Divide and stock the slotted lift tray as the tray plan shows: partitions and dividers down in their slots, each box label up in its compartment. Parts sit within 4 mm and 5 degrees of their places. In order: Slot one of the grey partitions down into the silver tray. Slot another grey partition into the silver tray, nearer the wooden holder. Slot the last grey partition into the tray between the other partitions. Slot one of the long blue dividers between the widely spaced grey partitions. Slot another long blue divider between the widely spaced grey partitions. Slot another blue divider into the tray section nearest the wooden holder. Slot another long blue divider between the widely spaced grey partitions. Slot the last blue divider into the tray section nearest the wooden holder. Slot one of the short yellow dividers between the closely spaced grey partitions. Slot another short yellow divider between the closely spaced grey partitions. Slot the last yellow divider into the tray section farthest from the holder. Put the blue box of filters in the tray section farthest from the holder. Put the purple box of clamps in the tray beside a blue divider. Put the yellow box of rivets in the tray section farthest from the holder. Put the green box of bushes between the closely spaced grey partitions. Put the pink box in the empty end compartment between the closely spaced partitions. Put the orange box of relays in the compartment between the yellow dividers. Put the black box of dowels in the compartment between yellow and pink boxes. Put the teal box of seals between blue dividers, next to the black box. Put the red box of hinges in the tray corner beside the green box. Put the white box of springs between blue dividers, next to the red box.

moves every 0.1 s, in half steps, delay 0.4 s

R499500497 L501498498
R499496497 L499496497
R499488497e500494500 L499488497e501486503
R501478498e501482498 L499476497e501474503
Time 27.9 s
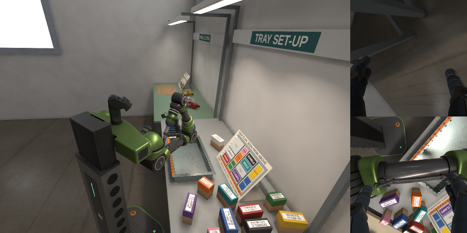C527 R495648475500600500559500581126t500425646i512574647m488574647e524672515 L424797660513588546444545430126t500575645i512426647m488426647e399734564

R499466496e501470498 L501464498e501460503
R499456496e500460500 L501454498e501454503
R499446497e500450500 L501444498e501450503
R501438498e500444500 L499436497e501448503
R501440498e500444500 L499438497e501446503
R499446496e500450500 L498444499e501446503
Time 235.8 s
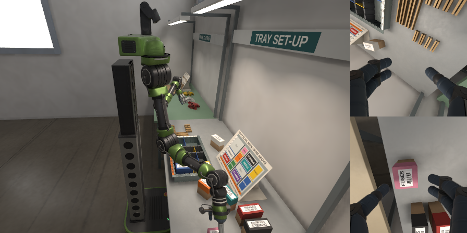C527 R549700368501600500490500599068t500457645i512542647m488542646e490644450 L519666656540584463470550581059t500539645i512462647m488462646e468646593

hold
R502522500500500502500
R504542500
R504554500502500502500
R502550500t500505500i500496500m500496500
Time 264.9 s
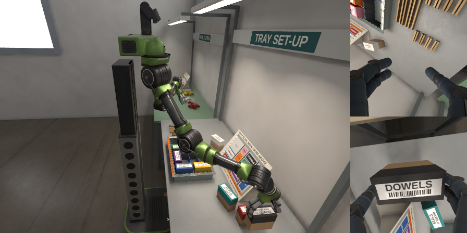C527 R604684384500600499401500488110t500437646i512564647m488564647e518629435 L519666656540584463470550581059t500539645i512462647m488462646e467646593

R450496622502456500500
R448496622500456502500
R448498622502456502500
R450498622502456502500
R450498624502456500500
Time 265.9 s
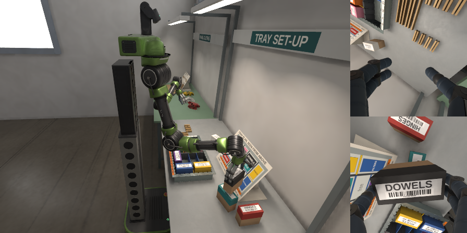C527 R584678435500600499428499431110t500437646i512564647m488564647e495645459 L519666656540584463470550581059t500539645i512462647m488462646e468646593

R450498622502456500500
R450498622500456500500
R450498622500456500500
R450498622502456502500
R450498620502456502500
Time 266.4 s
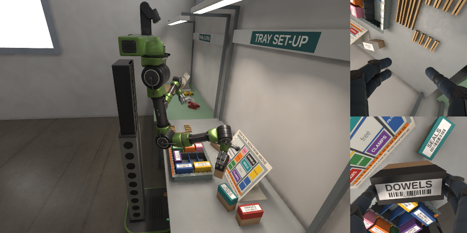C527 R572678463500600499456499410110t500437646i512564647m488564647e484647467 L519666657540584463470550581059t500539645i512462647m488462646e468646593

R450496620502456500500
R450498620502456500500
R450502616502458500500
R460520593502466502500
R473540564502476502500
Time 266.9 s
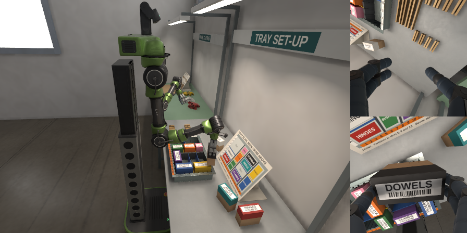C527 R561677491501600498489498401110t500437646i512564647m488564647e477647469 L519666657540584463470550581059t500539645i512462647m488462646e468646593

R485560533
R495564512
R498546500
R498520498502500498500
hold
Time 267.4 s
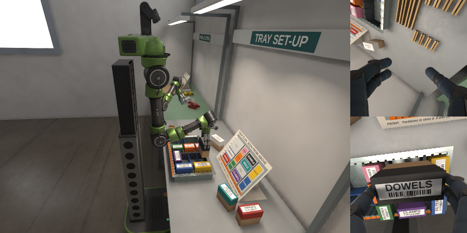C527 R554683510500600498512498401110t500436646i512564647m488564647e475647470 L519666657540584463470550581059t500539645i512462647m488462646e468646593

hold
hold
hold
hold
R498498496
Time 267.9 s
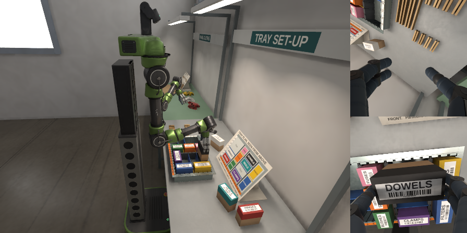C527 R554690511501600499513499401110t500437646i512564647m488564647e474647469 L519666657540584463470550581059t500539645i512462647m488462646e468646593

hold
R498498496
hold
R498498498
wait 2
R496504498
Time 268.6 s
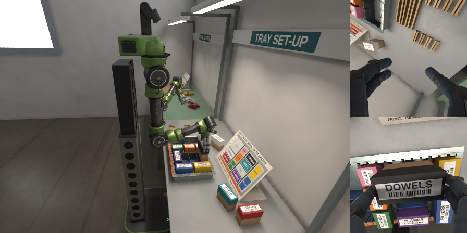C527 R554690510501600499513499401110t500437646i512564647m488564647e474647469 L519666657540584463470550581059t500539645i512462647m488462646e468646593

R496512498502500500500
R496526500
R498536500
R496552498
R498562498
R498566498
R498562498
R498548498
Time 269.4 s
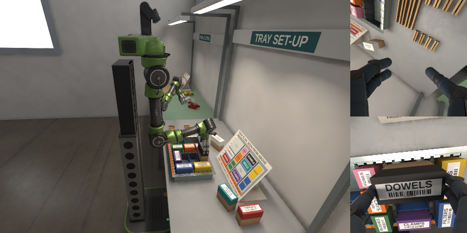C527 R553695511500600500513499401110t500437646i512564647m488564647e473647469 L519666657540584463470550581059t500539645i512462647m488462646e468646593

R498532498t500516502i500485502m500487502
R498516498t500505501i500495501m500496501
Rt500499500i500501500m500501500
Rt500498500i500502500m500502500
Rt500498500i500503500m500503500
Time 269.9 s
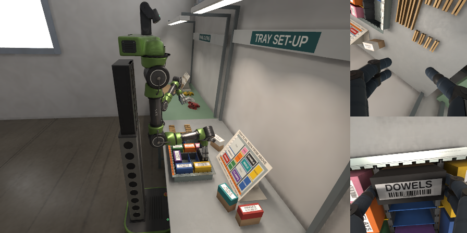C527 R553710510500600499513499401110t500436646i512564647m488564647e473647469 L519666657540584463470550581059t500539645i512462647m488462646e468646593

Rt500497500i500504500m500504500
Rt500495500i500504500m500504500
Rm500502500
hold
hold
hold
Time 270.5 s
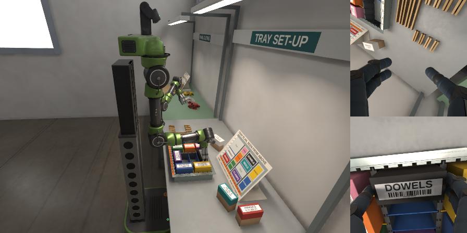C527 R553711510500600500513499401123t500430645i512570646m488570646e473647469 L519666657540584463470550581059t500539645i512462647m488462646e468646593

hold
R498460500
R500426494t500498500i500502500m500502500
R509424465500498494500
R518450427503494488500
R526476398503492482500
R531490386504490478500
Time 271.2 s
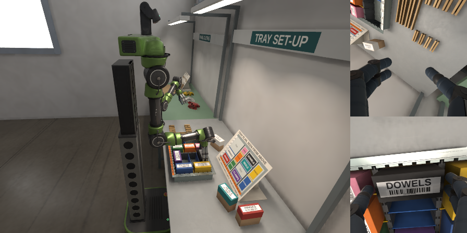C527 R554705510501600500513500401126t500427645i512572646m488571646e472647469 L519666657540584463470550581059t500539645i512462647m488462646e468646593

R534498380502490476500
R534500378502488476500
R534500378502488478500
R534500380502490478500
R536500381502490478500
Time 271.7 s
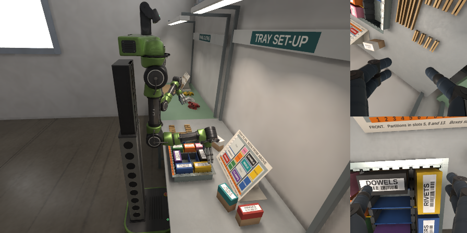C527 R560698489514599503519500402126t500426645i512573646m488573646e469647469 L519666657540584463470550581059t500539645i512462647m488462646e468646593

R536500379502490476500
R534500378502488476500
R534500378502490478500
R536500379502490478500
R536502381502490478500
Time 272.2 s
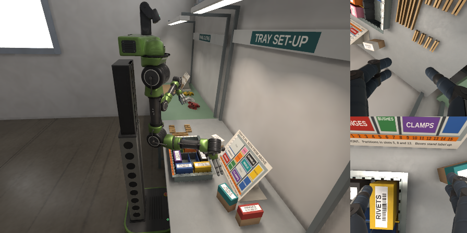C527 R569698462531595508527499404126t500426645i512573646m488573646e475647469 L519666657540584463470550581059t500539645i512462647m488462646e468646593

R531510390502488480500
R526516406503490486500
R515514441503492492500
hold
hold
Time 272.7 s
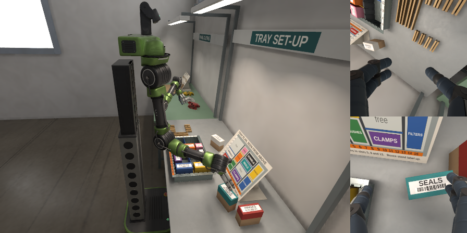C527 R577699435547587515536496407126t500426645i512573646m488573646e487646460 L519666657540584463470550581059t500539645i512462647m488462646e468646593

R498498500
hold
R498502500
R500520498502498504500
R500538498503496508500
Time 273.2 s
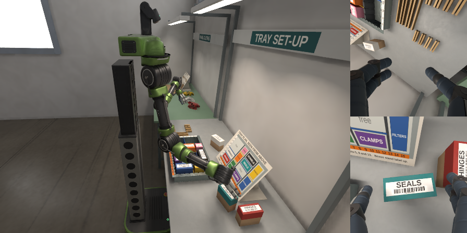C527 R580701428549585517539496408126t500426645i512573646m488573646e492645455 L519666656540584463470550581059t500539645i512462647m488462646e468646593

R500548498504496506500
R498548500t500505500i500494500m500495500
R498536500t500506500
R496524500t500506500i500494500m500495500
R496510500500500500500t500506500i500494500m500495500
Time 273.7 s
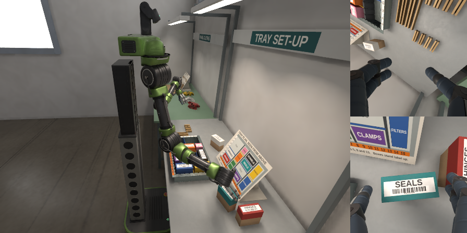C527 R580706428546587519541499409126t500426645i512573646m488573646e494644453 L519666657540584463470550581059t500539645i512462647m488462646e468646593

Rt500506500i500494500m500495500
Rt500501500i500498500m500499500
Rt500509502i500493502m500494501
Rt500517503i500486503m500488503
Rt500524503i500481503m500483503
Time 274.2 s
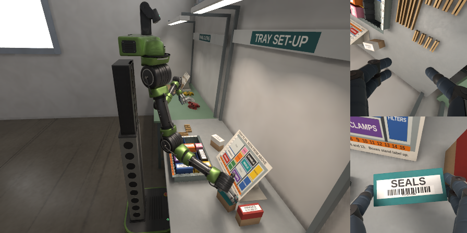C527 R580712427546587520541499409115t500433645i512565646m488566646e495643452 L519666657540584463470550581059t500539645i512462647m488462646e468646593

Rm500483503
Rt500523502i500480502m500481502
hold
R498492498
R498458500498506496500
R498418500495512490500
R496392504493516485500
R493382511493516485500
R491392533495516488500
R491408561497514490500
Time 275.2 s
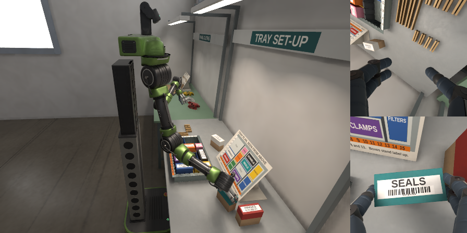C527 R580708427547586518539498408110t500437645i512564646m488564647e492645455 L520666656540584463470550581059t500539645i512462647m488462646e468646593

R491440592500512496500
R487468613502508500500
R480486623504506502500
R472490626504504502500
R462490623504504502500
